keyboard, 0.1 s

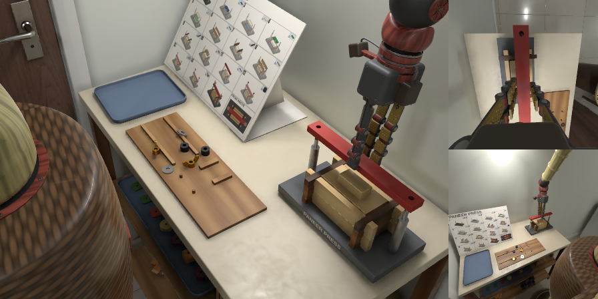R 245 560 631, -12 99 -9, -83 -15 -54, 30. Camera 732, 0 66 75, 100 0 0

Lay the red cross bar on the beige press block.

> f5 w1 x8
